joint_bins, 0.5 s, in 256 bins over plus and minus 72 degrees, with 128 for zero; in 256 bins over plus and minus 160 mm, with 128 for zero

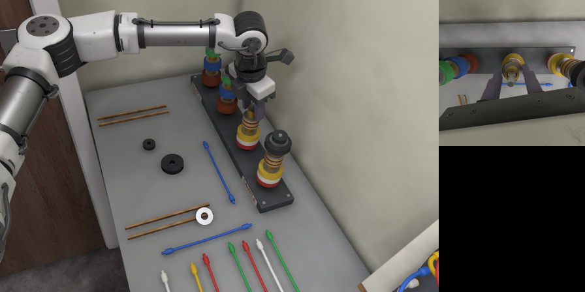R joints -38 98 89 85 -92 -80 151, 857 -65 957, 20 -7 -98, -32 -95 0, 40. Torso joints 632. Base. Camera 250 -369 1555, 57 36 -74, 61 -79 8

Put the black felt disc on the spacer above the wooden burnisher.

111 132 128 156 131 132 104 175 128 128 128 128
